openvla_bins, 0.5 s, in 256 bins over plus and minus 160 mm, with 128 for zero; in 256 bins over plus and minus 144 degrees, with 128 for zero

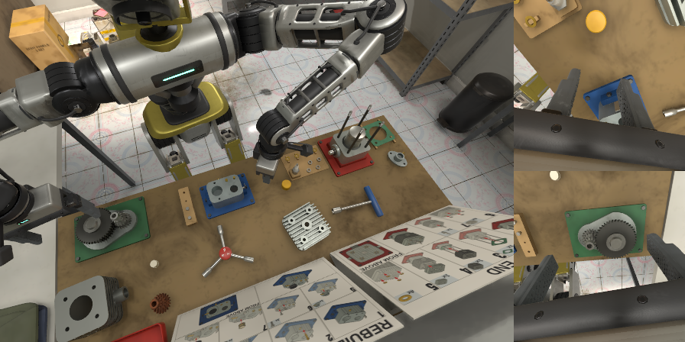R -406 115 517, 1 45 89, -88 42 -21, 110. L 37 2 707, 0 46 89, -33 84 -43, 46. Base. Camera 736, -1 -45 -89

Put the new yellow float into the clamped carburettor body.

128 128 128 128 128 128 255 169 140 153 128 107 86 108 128 128 128
